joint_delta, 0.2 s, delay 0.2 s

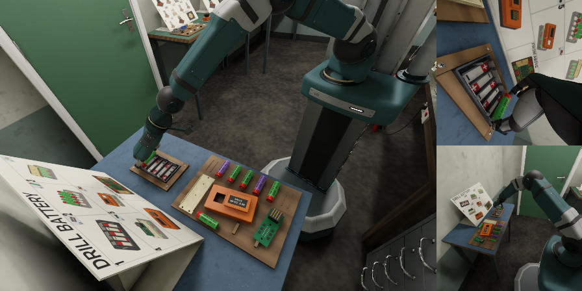R joints 23 54 78 7 -51, 712 -300 38, 5 -53 -85, 96 27 -11, 41, tips 16 8 125, 15 82 125, 6 45 63. Torso joints 636. Base. Camera 793 204 522, -42 -55 -72, -73 67 -8

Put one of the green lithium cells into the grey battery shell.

R499496560373498485t500517499i501485498m500500500
